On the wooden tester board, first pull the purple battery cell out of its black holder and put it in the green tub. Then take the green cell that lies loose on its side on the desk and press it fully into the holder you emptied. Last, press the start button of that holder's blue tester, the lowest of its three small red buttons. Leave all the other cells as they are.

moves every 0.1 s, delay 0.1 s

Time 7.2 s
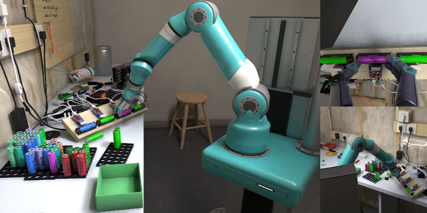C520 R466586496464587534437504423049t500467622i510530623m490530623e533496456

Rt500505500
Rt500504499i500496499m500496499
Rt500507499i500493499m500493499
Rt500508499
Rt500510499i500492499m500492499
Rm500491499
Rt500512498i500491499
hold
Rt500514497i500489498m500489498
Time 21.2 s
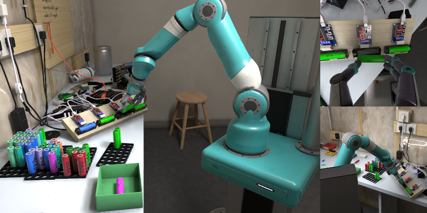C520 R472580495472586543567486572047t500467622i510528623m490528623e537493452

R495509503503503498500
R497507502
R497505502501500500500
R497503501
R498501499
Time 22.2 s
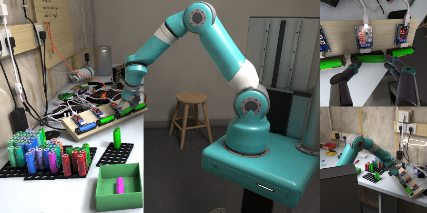C520 R468584496477585548569480569047t500467622i510529623m490529623e531497452

Rt500498500i500505500
Rt500498500m500501500
R499501500500500501500t500494500i500504500m500504500
R499500499496498503500t500489500i500507500m500508500
R498499497493495505500t500488500m500507500
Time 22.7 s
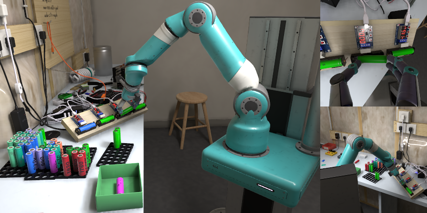C520 R468584496476585548569480569054t500466622i510535623m490534623e531497453

R498499497495496504500t500493500
R498500498t500497500
R498501498501501500500t500502500
R498501499502502499500
R498502500503503497500
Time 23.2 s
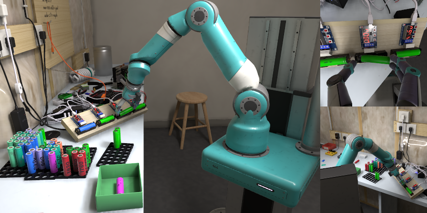C520 R467584495471586542567488573070t500456622i510540623m490541623e533496453

R498503500504503497500
hold
R500502501501501499500
Rt500502500
R500501501t500502500i500496500m500499500
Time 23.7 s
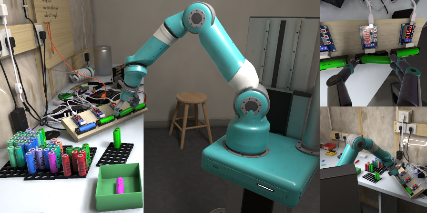C520 R467585495475585546569482570071t500456622i510541623m490542623e531497452

Rt500502500i500495500m500499500
Ri500495500m500499500
Ri500495500m500500501
Rt500502500i500495500m500500501
Ri500499500m500499500
Rt500508501i500495500m500494500
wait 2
Ri500495500m500496500
hold
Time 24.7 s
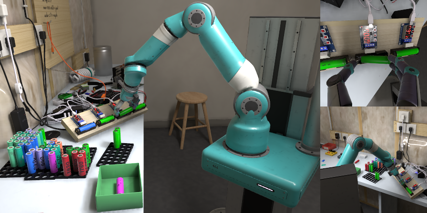C520 R467585495475585546569482570068t500457622i510536623m490541624e531497452

hold
hold
hold
hold
hold
hold
hold
hold
hold
hold
hold
hold
hold
hold
hold
hold
hold
hold
hold
hold
hold
hold
hold
hold
hold
hold
hold
hold
hold
hold
hold
Rt500507500
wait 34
R500500500500500500500
hold
hold
Rt500508500i500494500m500495500
Rt500507500i500493500m500494500
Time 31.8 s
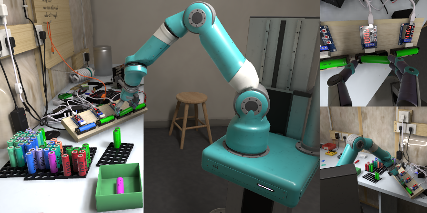C520 R467585495475585546569483570064t500460622i510536623m490540623e531497452

Rt500504500i500494500m500495500
Rt500500501i500499500m500499500
Rt500495500i500505500m500503500
Rt500494500i500507500m500504500
Rt500493500i500507500m500504500
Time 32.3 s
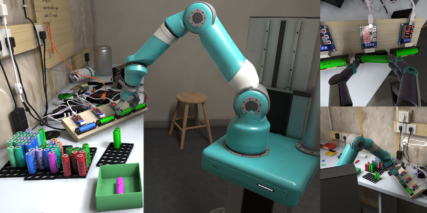C520 R467585495475585546569483570062t500463622i510537624m490540623e531497452

Rt500493500i500504500
Rt500492500m500501500
Rt500492500
R499502501t500494500
R499501501500502500500t500498500
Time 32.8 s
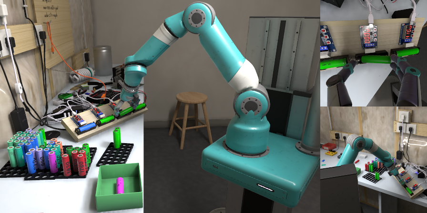C520 R467585495475585546569482570074t500454622i510542624m490543623e531497452

Rt500502500
R500500500500501500500t500504500
hold
Rt500503500
Rt500501500i500496499m500496499
hold
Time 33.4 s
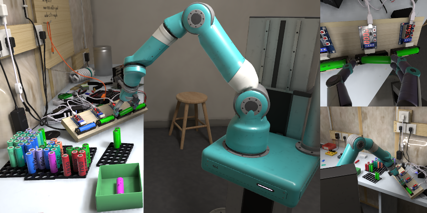C520 R466585495476585547571483569073t500455622i510542624m490543623e530497452

Ri500496500m500501500
Rt500506500i500499500m500497500
Rt500509500i500497500m500495500
Ri500496500m500494500
Ri500495500m500494500
R500501501
Rt500507500i500498500
hold
hold
Ri500498500
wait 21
Rt500507501
hold
hold
hold
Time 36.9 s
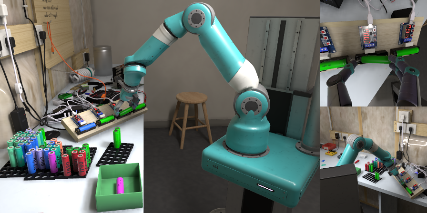C520 R467585495475585546571483569067t500457622i510537623m490540623e530497452

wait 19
Rm500495501
hold
hold
Rm500495500
hold
hold
R500501501499500501500t500504500i500499500m500498500
R500500501498499501500t500501500i500499500m500500501
R501499501t500498500i500502500m500501500
R502499501499500501500i500502500m500501500
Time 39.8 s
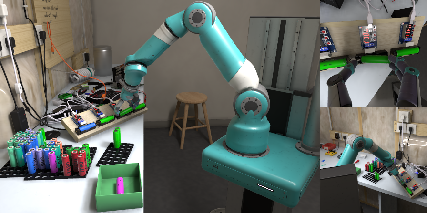C520 R467585495474586545570485569066t500458622i510537623m490540623e531497453

R501500501500500500500
R500500501501500499500
R499501501502501499500
R499502501502502499500
Rt500501500
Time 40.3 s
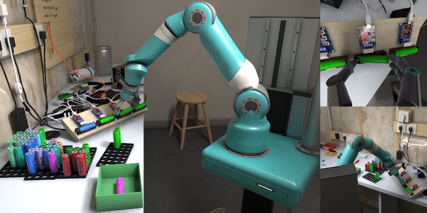C520 R467585495475585546571483569070t500455622i510538623m490541623e531497453

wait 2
Rt500504500i500495500m500495500
Rt500503500
Ri500495500m500495500
R499501501i500495500m500501500
Ri500495500m500501500
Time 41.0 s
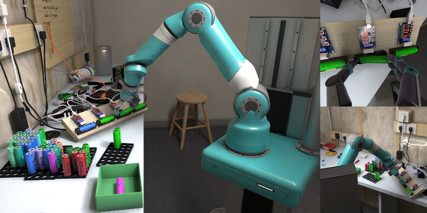C520 R467585495476585547571483568068t500454622i510535623m490538623e531497452

Rt500507501i500497500m500497500
Rt500510501i500495500m500493500
hold
Ri500494500m500495500
Rt500508500
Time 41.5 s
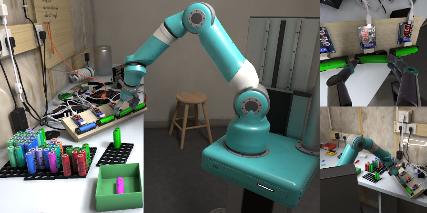C520 R467585495476585547571483568063t500458622i510534623m490536623e531497452

R500502501t500507500m500497500
Rt500506500i500494499m500496500
Ri500493499
Rt500508500i500492499m500496500
Rt500509500i500492499m500496500
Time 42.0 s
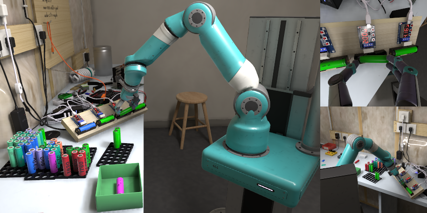C520 R467584495476585547571483568057t500462622i510533623m490533623e531497452

Rt500510499i500491499m500495499
Rt500510499i500491499m500495499
Rt500511499i500490499m500494499
Rt500512499m500494499
Rt500513499i500489498m500493499
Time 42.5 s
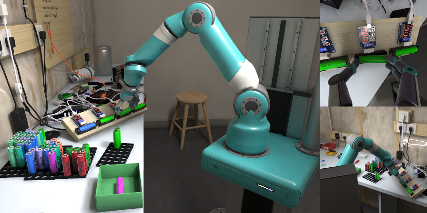C520 R467584495476585547571483568055t500462622i510532623m490532623e531497452

Rt500514499i500489498m500492499
Rt500515498i500488498m500492499
Rt500516498i500488498m500492499
Rt500517498i500487498m500491499
Rt500518498m500490499
Rt500519497i500486497
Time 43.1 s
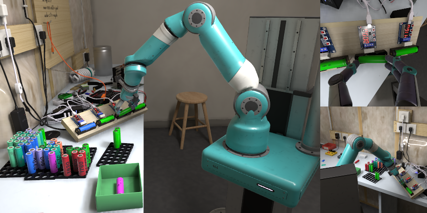C520 R467585495475585547571483568053t500463622i510530623m490530623e531497452

Rt500520497i500486497m500490498
Rt500521497i500486497m500489498
hold
Rt500523496i500484497m500488498
hold
R500502502499499500500t500525495i500483496m500486497
R500504503496496503500
R500505504494495505500t500526494i500481495m500485496
